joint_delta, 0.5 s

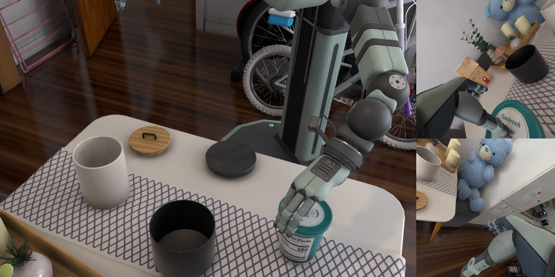R joints 128 -8 71 74 71 -6 -7, 541 72 269, 0 0 -100, 100 0 0, 81, tips 13 -10 103, 18 89 104, 3 90 105, -11 90 102. L joints 120 68 -22 36 -36 -21 -21, 455 760 139, 29 7 -95, -88 -38 -30, 77, tips 13 8 104, 17 -80 107, 4 -84 105, -10 -84 102. Torso joints 661. Camera 755 1129 683, -28 -72 -64, -93 36 0

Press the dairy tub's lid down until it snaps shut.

R500498499497500499499500 L476504523498502505494459t500481501i500506500m500506500r500500500
